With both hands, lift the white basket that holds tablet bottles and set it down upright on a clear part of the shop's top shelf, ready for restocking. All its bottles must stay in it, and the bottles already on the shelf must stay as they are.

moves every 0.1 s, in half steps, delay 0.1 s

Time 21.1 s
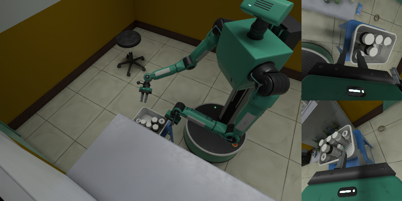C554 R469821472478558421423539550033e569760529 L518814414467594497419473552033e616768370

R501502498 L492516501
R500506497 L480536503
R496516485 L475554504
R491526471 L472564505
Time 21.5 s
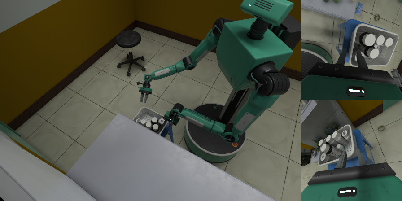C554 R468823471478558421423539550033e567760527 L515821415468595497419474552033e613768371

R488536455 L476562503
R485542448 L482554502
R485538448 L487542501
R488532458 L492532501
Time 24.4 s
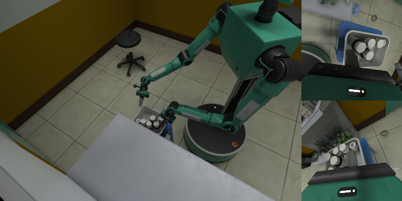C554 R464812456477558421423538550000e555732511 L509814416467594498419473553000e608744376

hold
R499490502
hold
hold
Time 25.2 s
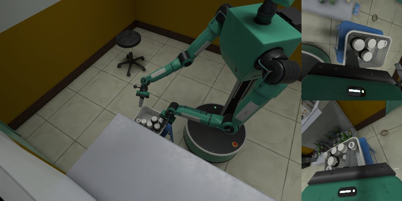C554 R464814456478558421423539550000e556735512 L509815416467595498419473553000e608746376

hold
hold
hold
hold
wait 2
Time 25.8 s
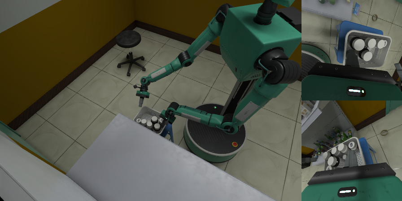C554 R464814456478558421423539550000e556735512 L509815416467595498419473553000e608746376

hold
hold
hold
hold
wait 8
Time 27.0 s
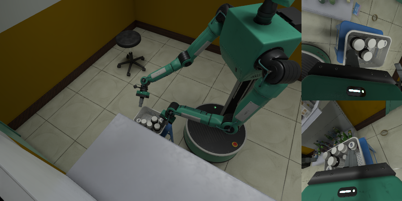C554 R464814456478558421423539550000e556735512 L509815416467595498419473553000e608746376

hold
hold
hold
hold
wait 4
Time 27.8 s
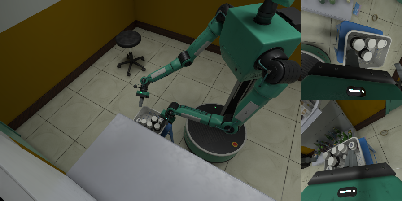C554 R464814456478558421423539550000e556735512 L509815416467595498419473553000e608746376

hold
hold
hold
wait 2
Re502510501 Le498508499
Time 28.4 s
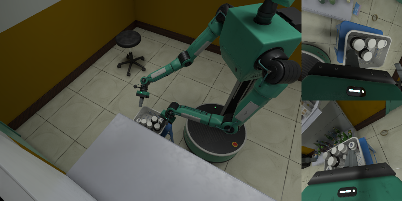C554 R464814456478558421423539550000e556735512 L509815416467595498419473553000e608746376

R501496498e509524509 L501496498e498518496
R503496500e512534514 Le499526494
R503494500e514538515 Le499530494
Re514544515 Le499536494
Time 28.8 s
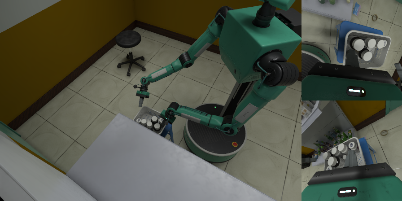C554 R464814456478558422423539551000e559742515 L509815416467595498419473553000e609751375

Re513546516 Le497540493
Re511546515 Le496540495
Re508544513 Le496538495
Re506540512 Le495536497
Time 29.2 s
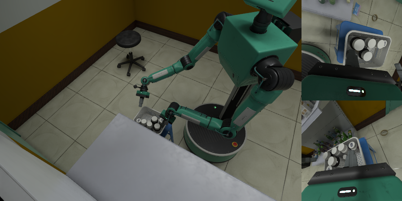C554 R464814456477558422423539551000e562752518 L509815416467594498419473553000e609760373

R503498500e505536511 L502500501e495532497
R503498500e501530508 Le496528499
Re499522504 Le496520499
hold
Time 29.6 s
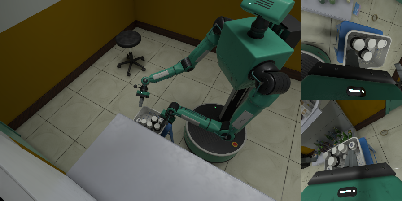C554 R464814456477558422423539551000e564759521 L509815416467594498419473553000e608766373

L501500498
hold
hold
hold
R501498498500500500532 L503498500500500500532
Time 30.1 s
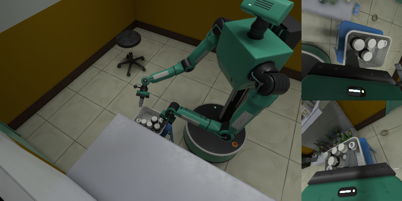C554 R464814456477558422423539551000e564759521 L509815416467595498419474553000e608766373

hold
hold
hold
R498512506500498503500 L506512502502498501500
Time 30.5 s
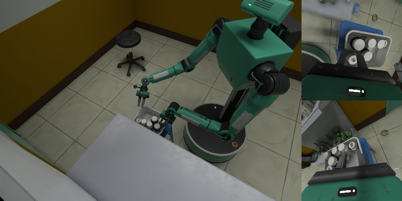C554 R464814456478558422423539551032e564759521 L509815416468595498419474553032e608766373

R490534515500496507500 L518536505502496501500
R486556517499496509500 L525558510502494501500
R491570513500496507500 L518570513502494501500
R501570506501498506500 L506570512
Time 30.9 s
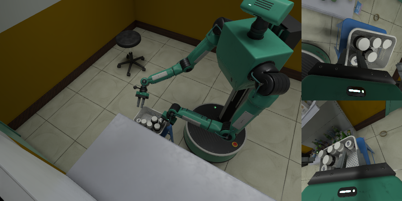C554 R462822458477556421420536548032e558756517 L512824417467594498418473550032e612767375

R508560499e476492471 L497560510
R512546494 L493544507502500501500
R511534495502500501500 L495532504
R508520496 L496520502
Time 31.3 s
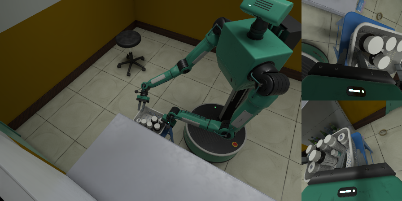C554 R463835458477556420419534548032e554755512 L511836419467594498417472549032e610768378

L499508502
hold
hold
R502498501500500500468 L501500498500500500468
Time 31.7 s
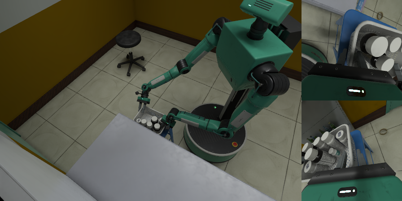C554 R464837457477556421419534548032e554755511 L511838420467594498417472549032e609767378

hold
hold
hold
hold
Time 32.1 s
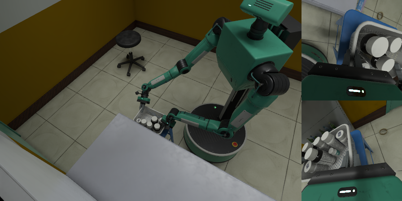C554 R464837457477556420419534547011e554754511 L511838419467594498417472549011e609767378

hold
R503494500 L502494501
R503482500e498484496 L502482501e501486506
R501466498e496464495 L500466500e500468507
R501450498e497454498 L500450500e498456503
R503442500e507460505 L503442500e498456499
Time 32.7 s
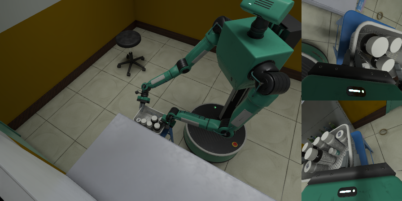C554 R464832457477556421419534547011e554750511 L511834420467595498417472549011e610762379

R503442500e507460505 L502444501e500456497
R503452500e498456499 L502452501e498456499
R501456498e495454497 L501454498e498456499
R501456498e495454497 L501454498e497458500
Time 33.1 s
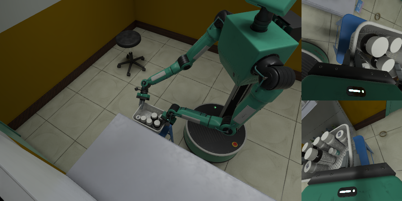C554 R464822458477556421419534548011e555741512 L511823420468595498417473549011e610753378

R503454500e497456498 L502454501e497458500
R503454500e496456495 L502456501e499456502
R503458500e493452493 L502458501e499456502
R501468498e484446488 L501466498e498456503
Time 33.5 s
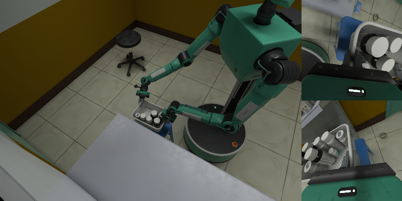C554 R464813458477556421419534548011e555732512 L511814420467595498417472549011e610744378

R501480498e483464490 L500480500e496472502
hold
hold
hold
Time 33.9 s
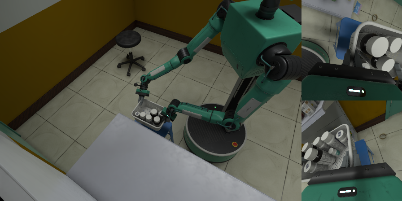C554 R464810457477556421419534547011e554728511 L511812420468595498417472549011e610741379

hold
R497478508500508500500 L488476496499506502500
R491456513500514500500 L475456494500512500500
R491428516500518500500 L465430490498516499500
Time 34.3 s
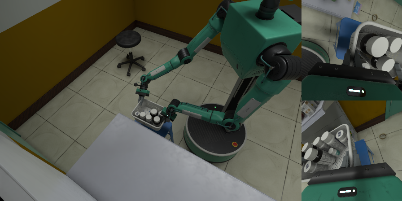C554 R463808459474557422420534550011e558731514 L509809419468595499419473551011e607740377

R494410513497516500500 L466412489498516499500
R495396507497516500500e543518536 L470396484497516500500
R498390499497514500500e535512530 L477392481498514499500
R503388492497512500500e526508526 L481390479500512500500
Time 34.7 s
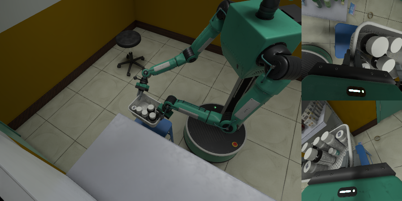C554 R461790461465557426427533560011e569735523 L502791416469595501425475561011e600737371

R505388489497510500500e517504522 L485390477500512500500
R507390483497508500500e509502511 L488390475498510499500
R507388480497506500500e501500506 L490388473498508499500
R507390476497506500500e494498501 L494390471500508500500
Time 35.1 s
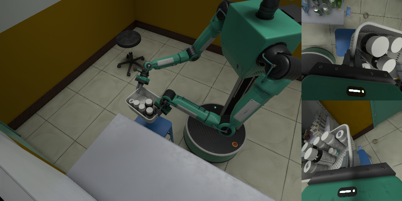C554 R461767459459557429432533566011e572736527 L499768411470595503430476567011e594733365

R510390473497506500500e489496495 L493390468500506500500
R509392470497504500500e484494488 L494390467500506500500
R510392465496504499500e476494483 L497392463500506500500
R509392463497502500500e469492478 L498392462500506500500
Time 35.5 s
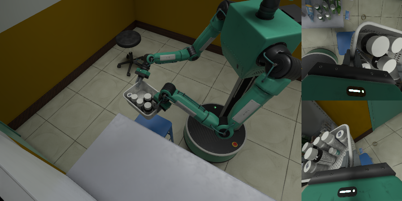C554 R462745454455557431436533569011e570735526 L498746404471596504433477571011e587728359

R509392460497502500500e464488472 L497392459500504500500
R508396457497502500500e460486467 L498394457498504499500
R509398453497502500500e455482463 L498396454500504500500e454446450
R509396450e450478460 L497396452500504500500e453424420
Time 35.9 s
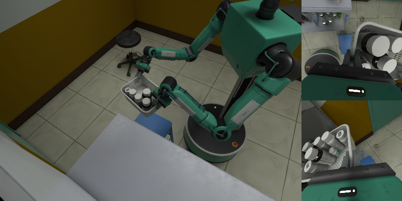C554 R463723447453557433439533571011e563732521 L497725395472596504435478573011e579720352

R508398444497500500500e447474453 L497396449500504500500e457406406
R507400441497500500500e445470449 L499400446e465400404
R508402440e445466446 L499400443500502500500e473394407
R508402437499500502500e443462442 L500402441500502500500e482388411
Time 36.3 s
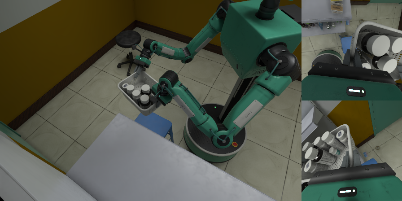C554 R464703436451557434440533573011e552727511 L496704384472596504437479575011e572700332

R507404434e443456438 L498402437500502500500e492384414
R505408430e446452435 L497406434500502500500e502382421
R503412426497498500500 L497410432499502502500e511382429
R504414422 L496412429500502503500e522386435
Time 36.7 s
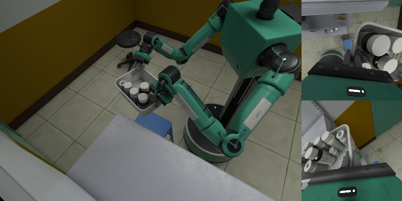C554 R464684423449557435442533574011e541717498 L496686370474596504438480576011e573675315

R503418419498498499500 L496416426502502501500e529390442
R502422413e444428455 L495418421e531398453
R502426411e439418476 L494424418e525426468
R499432408499498502500e446416472 L491428415500502503500e518452481
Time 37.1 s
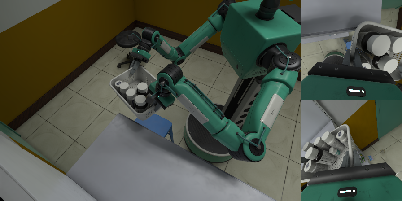C554 R464669409449557435443534575011e534708490 L495671355474597504439480577011e578659306

R497438407e456416462 L491436413e514466488
R496446402e464416455 L490444407499500502500e511470491
R495452396e469414451 L489450404499500502500
R495460393498498499500e468404458 L487460400
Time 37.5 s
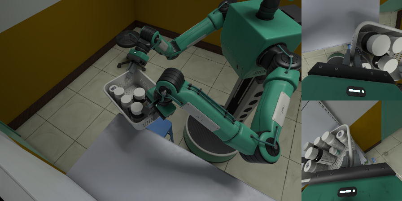C554 R462656387448557436443533575011e522686480 L492658333474597504440481577011e583649301

R493470392e477406457 L486470399
R490484390e486406451 L484482398
R491498388e494406447 L484496398499500502500
R489512391e502408445 L482512401
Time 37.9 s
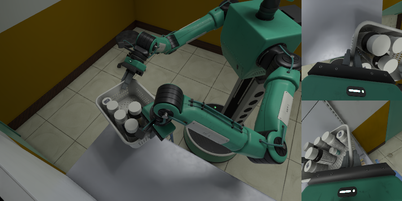C554 R459652364448557436444534575011e519667472 L489653310474597504440481577011e585645300

R488526396e515420437 L481528406
R488546406e530450426 L481548416
R492562418e535464422 L483564427499502502500
R496570441 L487570449
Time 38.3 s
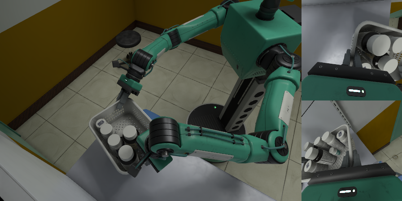C554 R455660343449557436443534575011e523655459 L486662289474597504440481577011e584646300

R497564463 L491566471
R501550481 L494552491
R505532493 L499534502
R508522499 L500522507
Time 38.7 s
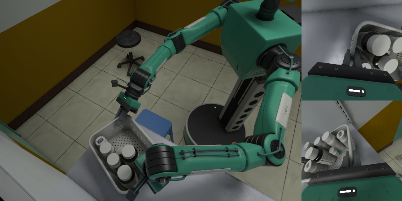C554 R453673336448557436443533575011e526657454 L484675282474597504440481578011e585651300

R508518499 L500516507
R506516499
L497510508
hold
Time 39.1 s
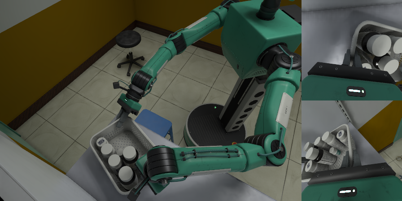C554 R454674336448555435442533575011e526658454 L484676282474596503440481578011e585652300

hold
R504516498502498497521 L497512508501500498522
hold
hold
hold
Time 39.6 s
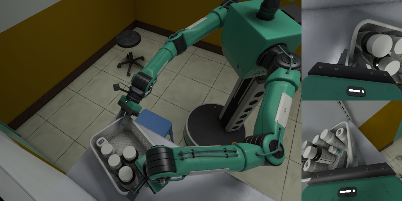C554 R454677335449557435442533575032e527658453 L483679283475597503440482578033e585652300

R511486515 L509482504
R522476528 L515464503
R530466544 L519444501
R541458556 L522426503
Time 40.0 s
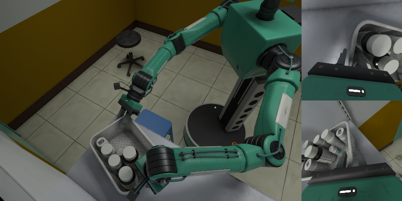C554 R456674338449556435442533575032e523660460 L485674282474597503440481578033e586650300

R550454565 L531420512
R555454571 L541426522
R559460576500500500532 L552438534500500500532e529482484
R561466577 L558450546
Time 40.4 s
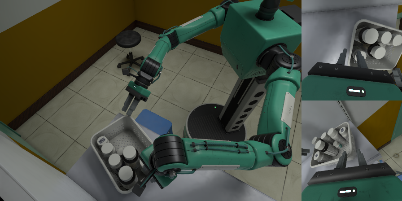C554 R466664352448556435443533575032e516663476 L492659285474597503440481578033e590645297

R561472577501498498540 L562462558500500500540
R558476578501498498540 L564470565503500500540
R552480571501500498532 L561478563501500498536
R548484561 L553482557
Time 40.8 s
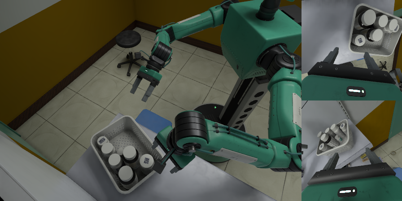C554 R478659368449556435442534574109e513666490 L504652297474596503440481578105e600646293

R535488544 L537488541
L518494520
R504498505
hold
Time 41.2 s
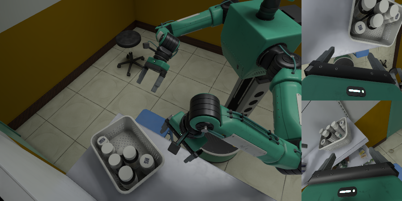C554 R484657375449556435443534575110e512667494 L511649303474597503440481578110e603646292

L502500504
hold
hold
R504498508
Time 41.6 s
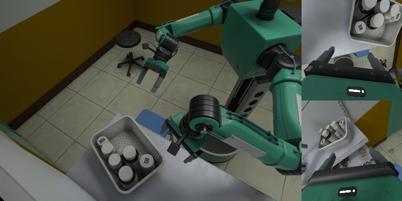C554 R484657374449557435443534575110e512667494 L511650303474597503440481578110e603646292

R504498508
hold
hold
hold
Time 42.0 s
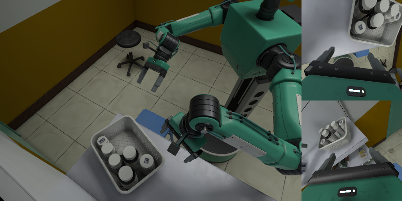C554 R484657375449557435443534575110e512667495 L510650303475597503440481578110e603646292

hold
hold
hold
hold
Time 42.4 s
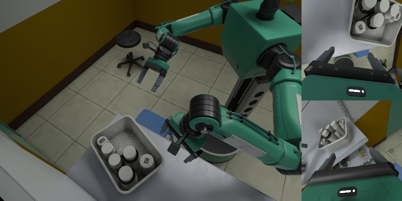C554 R484657375449557435443534575110e512667495 L511650303475597503440481578110e603646292

hold
hold
hold
hold
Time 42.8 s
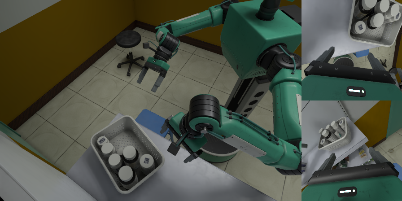C554 R484657375449557435443534575110e512667495 L511650303475597503440481578110e603646292

done
